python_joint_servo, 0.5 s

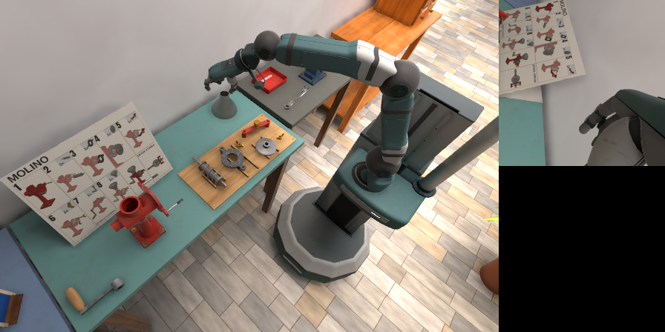R joints 61 14 82 40 -22, 355 -534 315, -12 -25 -96, 72 -69 9, 40, tips 15 9 125, 15 84 126, 6 44 74. Torso joints 472. Base. Camera 835 3 944, -44 -34 -83, -70 71 9
arm.servo_j([1.069, 0.242, 1.430, 0.697, -0.382])
arm.gripper.move(0.040)
arm.move_thumb(0.015, 0.009, 0.125)
arm.move_index(0.015, 0.084, 0.126)
arm.move_middle(0.006, 0.044, 0.074)
torso.move(0.472)
base.move(0.000, 0.000, 0.000)

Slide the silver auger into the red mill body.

arm.servo_j([0.913, 0.245, 1.818, 0.190, -0.730])
arm.gripper.move(0.036)
arm.move_thumb(0.015, 0.012, 0.124)
arm.move_index(0.015, 0.081, 0.126)
arm.move_middle(0.006, 0.043, 0.074)
